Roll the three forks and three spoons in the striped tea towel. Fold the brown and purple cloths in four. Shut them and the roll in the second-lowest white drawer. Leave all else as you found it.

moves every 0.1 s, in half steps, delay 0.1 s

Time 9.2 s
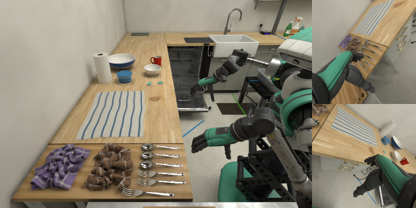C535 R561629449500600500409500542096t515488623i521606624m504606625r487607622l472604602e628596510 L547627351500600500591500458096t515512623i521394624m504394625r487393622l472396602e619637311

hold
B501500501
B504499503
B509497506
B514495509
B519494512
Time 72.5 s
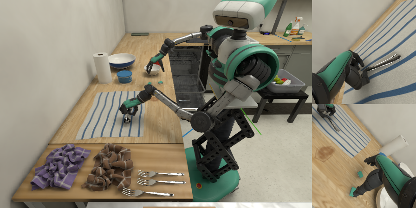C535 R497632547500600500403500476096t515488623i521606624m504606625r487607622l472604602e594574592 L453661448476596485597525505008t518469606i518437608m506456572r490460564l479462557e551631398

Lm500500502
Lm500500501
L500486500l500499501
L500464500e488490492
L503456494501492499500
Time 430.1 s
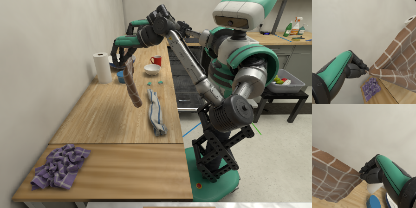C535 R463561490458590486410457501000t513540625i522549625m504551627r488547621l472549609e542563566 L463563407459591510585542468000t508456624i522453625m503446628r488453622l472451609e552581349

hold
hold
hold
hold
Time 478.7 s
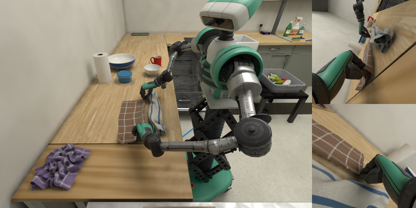C535 R475659494472596501404472501000t513540625i519549625m503549626r488547622l472549609e539600573 L476659402451579537499542409000t514459625i519448626m505451625r487453621l472451609e570597340

hold
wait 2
Rt504523491r500501500 L500498497t504478491m500506497
R500496500t503515494i501494497m501499498r499505500l500504500 L500498494t503489495i502505498m499497499r499492502l498493501
R500494500t502500498i502506500m501509500r500509500l499511500 L500498492t502510500i503486501m499484501r499483502l498481502e507506501
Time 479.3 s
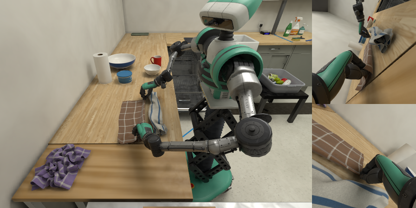C535 R475659494472596501404472501000t513540625i519549625m503549626r488547622l472549609e539600573 L476659402451579537499542409000t514459625i519448626m504451625r487453621l472451609e570596340

R500494500t502490499i502513501m501514500r499520502l499519501 L501496490t501526500i502474500m500474501r498471501l499474501e509508502
R500494500t502489500i501516501m500515500r500515501l500514500 L502496491t500529500i500478499m501478500r501479500l502475499e507506501
Rt501489501i501514500r500508499l501507499 L503498494t500520499i500484498m501486499r502489499l502485498e504504501
R501498501t500495500i500506499m500504500r501502498l501502499 L501500499t500507499i500494499m500493499r502493499l502492498
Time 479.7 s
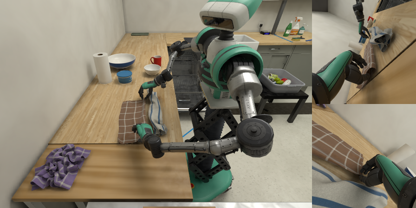C535 R475657494472596501404472501013t515533624i521560626m504562625r487564623l471565610e539599573 L476658400450579537499542409037t515479625i521427626m504428626r486427623l471426611e571597340

Rt500499500i500501499 L499498499t500501500
Rr500501500
hold
hold
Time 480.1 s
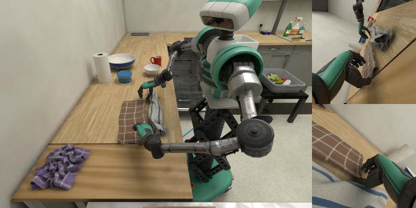C535 R475657494472596501404472501023t515528625i521566625m504566625r487566622l472567609e539599573 L476658400451579537499542409050t515486624i521421625m504421625r488420622l473418609e571598340

hold
hold
R500500497
hold
R500500500
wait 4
R497482500500494497500t500499500i500501500m500501500r500501500l500502500 L499486499497502497500
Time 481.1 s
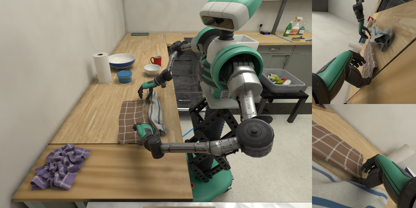C535 R475657494472596501404472501023t515528625i521566625m504566625r487566622l472567609e539599573 L476658400451579537499542409050t515486624i521421625m504421625r488420622l473418609e571598340

R492462500498488493500t500494500i500506500m500506500r500507500l500507500 L499470499494504492500
R484442499500480489500t500488500i500512500m500512500r500511500l501512500e499454518 L496454499488506486500
R480436498502472486500t500488500i500512500m500512500r500512500l500512500e498448517 L496448499485506484500
R480452495502468486500r500508500e499458513 L494458500485506484500
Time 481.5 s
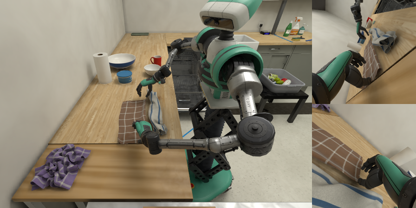C535 R474651494477597498403477494034t515523625i521571625m504571625r487572622l472574609e539594575 L476653399456583535498538407050t515486624i521421625m504421625r488420622l473418609e570594339

R480474492501468490500e500472508 L496476502488504486500
R480492490501466493500 L496490504491500492500
R478498488504466496500 L498492509493498493500
R478500485503466497500 L499494513494498495500
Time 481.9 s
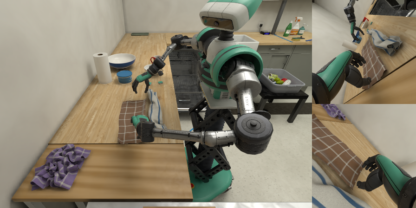C535 R470644492485599496406485470049t515515625i521579625m504579625r487580622l472581609e539588577 L475647400465589528499529404050t515486624i521421625m504421625r488420622l473418609e567592339

R477500481503466497500 L498494517494500495500
R475498480503466497500 L498496520494500495500
R475498477503466497500 L498496523494498495500
R475500474503466497500 L500496527494498495500
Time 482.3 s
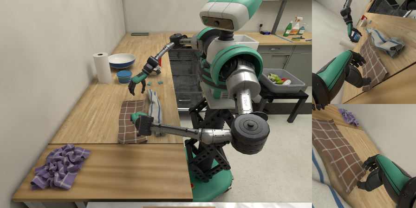C535 R465644488489599495416488448050t515515625i521579625m504579625r487580622l472581609e535585575 L475646403468592523501525403050t515486624i521421625m504421625r488420622l473418609e564593340

R476500473504466496500 L500496530494498495500
R476500470504466496500 L498496531494498495500
R476498467503466497500e466486466 L499496534494500495500
R476500464503468497500e466492460 L499496537494500495500
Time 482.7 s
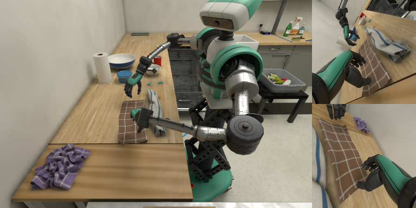C535 R460644483493600496431492428050t515515625i521579625m504579625r487580622l472581609e529583569 L475646408472594519503521402050t515486624i521421625m504421625r488420622l473418609e561595341

R477498463503468497500 L499498537493498493500
R480498460503466497500 L499496540494498495500
R481500461503466497500 L500498541495498493500
R481498458503466497500 L499498543494498495500
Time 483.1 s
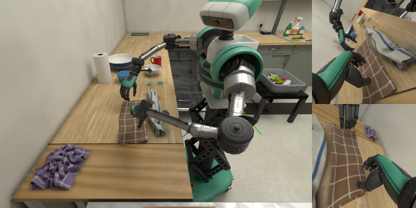C535 R455644475496600497450495414050t515515625i521579625m504579625r487580622l472581609e522583560 L475645416476596514505516401050t515486624i521421625m504421625r488420622l473418609e557598344

R484500455503466497500 L498498544494500495500
R487500452504466498500 L498498544494500495500
R490500452504466498500 L498500544494498495500
R492506447503466497500 L496504548493496493500
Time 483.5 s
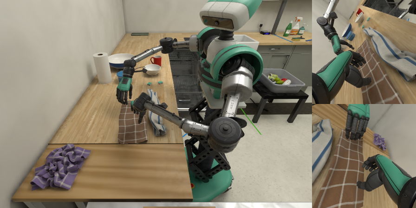C535 R452644466499600499472499404050t515515625i521579625m504579625r487580622l472581609e515586548 L475645425480598510506511401050t515486624i521421625m504421625r488420622l473418609e550602348

R493516442501466499500 L497512554491496492500
R494534432500466500500 L495526561491494492500
R494548427500466500500 L496538567491494492500e458522543
R496546434500472500500 L497538560494496492500
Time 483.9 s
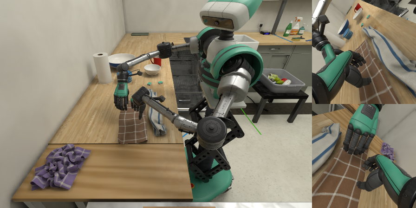C535 R450648454501600500497500400050t515515625i521579625m504579625r487580622l472581609e511590530 L474648436485599503510505401050t515486624i521421625m504421625r488420622l473418609e543607355

R499536450500480503500 L496526543496496496500
R499518475 L500514524497498497500
R501506493
hold
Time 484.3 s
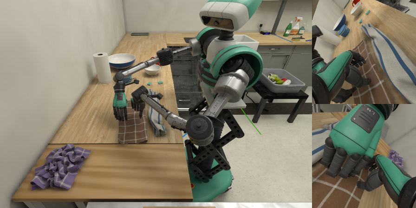C535 R450656443501600500512500401050t515515625i521579625m504579625r487580622l472582609e512593510 L473654445490599499512500401050t515486624i521421625m504421625r488420622l473418609e537610362

R500500503500500500500
hold
hold
R501506499 L500512497501500499500
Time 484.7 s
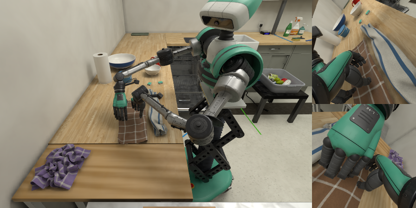C535 R450656443500600500512500401050t515515625i521579625m504579625r487580622l472582609e512593510 L474654446490599499512500401050t515486624i521421625m504421625r488420622l473418609e537610362

R503514500 L499524499501500496500
R504520501 L499532499501500493500
R504518501 L500528500501500493500
L500518500
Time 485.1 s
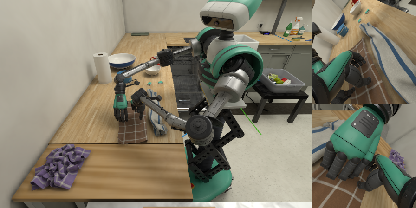C535 R450658443501600500512500401050t515515625i521579625m504579625r487580622l472582609e512594510 L473658445493600500512501401050t515486624i521421625m504421625r488420622l473418609e537611363

hold
R500500500
hold
hold
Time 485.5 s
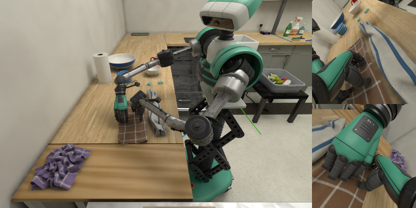C535 R450660443500600500512500401050t515515625i521579625m504579625r487580622l472582609e512595510 L473661445495600500512501401050t515486624i521421625m504421625r488420622l473418609e537612363

hold
R500502500 L500502500
R500506500 L500506500
R500508500 L500508500
R500508500 L500508500
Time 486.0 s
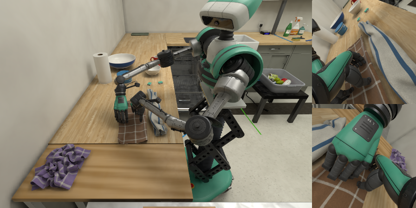C535 R450661443500600500512500401050t515515625i521579625m504579625r487580622l472582609e512595509 L473662445495600500512501401050t515486624i521421625m504421625r488420622l473418609e537612364

R500508500 L500508500
R501510501 L500508500
L499510499
hold
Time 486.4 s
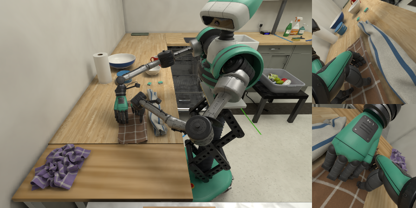C535 R450661443500600500512500401050t515514625i521579625m504579625r487580622l472582609e513596509 L474662445494600500512501401050t515486624i521421625m504421625r488420622l473418609e537613364

Rm500501500
hold
Rm500501501
R500508500m500501501
hold
Lt501499500
Rt501503500i500498501m500498501r500497500l501497500 Lt500496500i500502500m500503500r500503500l500504500
Rt500505500i500495501m500496501r500495500l501495500 L499508499t500494500i500505500m500505500r500505500l500506500
Ri500495500m500495500r500495500 Lr500505500l500506500
Rt500505500i500493500m500495500r500495500l500495500 Lm500505500r500506500l500506500
